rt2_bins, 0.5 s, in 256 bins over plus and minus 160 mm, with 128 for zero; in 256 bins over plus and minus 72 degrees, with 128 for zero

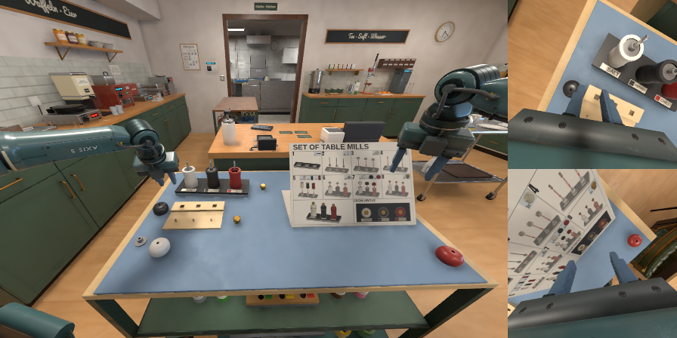R 578 -303 1079, 16 -6 -99, -37 -93 0, 62. L 524 413 977, 34 17 -93, 45 -89 0, 29. Base. Camera 117 19 1310, 84 18 -51, 21 -98 0

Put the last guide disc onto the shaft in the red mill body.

0 128 128 128 128 128 128 110 59 129 99 128 128 164 187 128 128 128
